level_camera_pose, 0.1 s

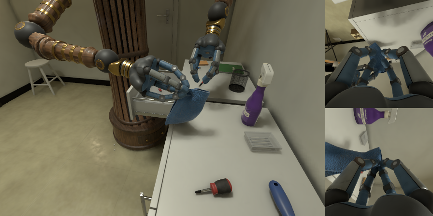R 63 243 434, 91 19 -37, -14 -70 -70, 1, tips 0 -15 178, 12 3 179, -1 6 182, -13 1 179. L 159 283 598, -26 77 -59, 87 45 21, 28, tips 0 24 179, 24 0 179, 0 -24 179, -24 0 179. Camera 1223, 0 59 81, 100 1 0
R516561359591519463486430430001t500500500i500500500m500500500r500500500 L540571399474577441587545521028t500500500i500500500m500500500r500500500

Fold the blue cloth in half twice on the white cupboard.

R516558354591518463486430430000t500530479i457497463m501450457r543499463 Li500501501
